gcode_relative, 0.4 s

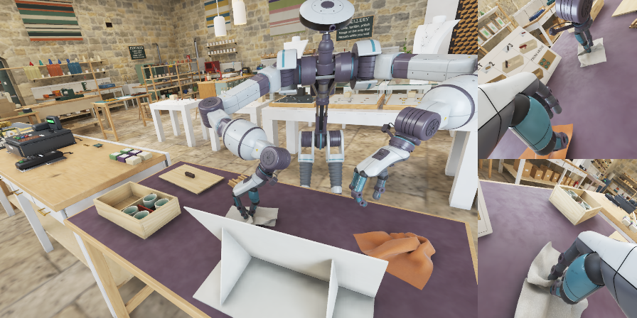R 712 -318 861, 0 -1 -100, 3 -100 1, 0, tips 21 46 153, 33 62 154, 5 61 155. L 741 91 974, 1 -1 -100, -51 86 -1, 40, tips 21 -28 153, 30 -88 155, 6 -88 154. Base. Camera 1463 -106 1421, -88 -26 -39, -24 97 -11

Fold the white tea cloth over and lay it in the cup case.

T1 G91 G1 X-0.4 Y0.2 Z22.9
T1 M100 (index) 0.0 0.2 0.1
T2 G91 G1 X0.0 Y0.0 Z0.0 A0.0 B0.0 C0.0 S40.0
